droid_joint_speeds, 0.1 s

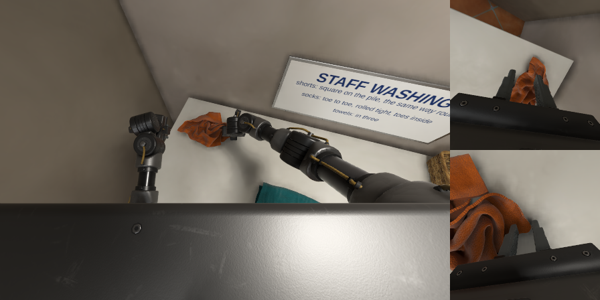R joints 44 -1 -69 42 -28 -47 89, 615 -42 23, 40 0 -92, 0 -100 0, 27. L joints 9 -2 0 102 16 -84 -115, 548 270 149, 44 0 -90, 89 -15 43, 36. Torso joints 942. Base. Head 0 63. Camera 113 0 818, 45 0 -89, 0 -100 0

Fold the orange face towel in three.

[0.10, -0.06, -0.01, -0.17, -0.19, 0.26, -0.29, 0.70, 0.00, 0.00, 0.01, 0.00, 0.00, 0.00, -0.01, 0.68, 0.000, 0.000, 0.000, 0.00, 0.00, 0.00]
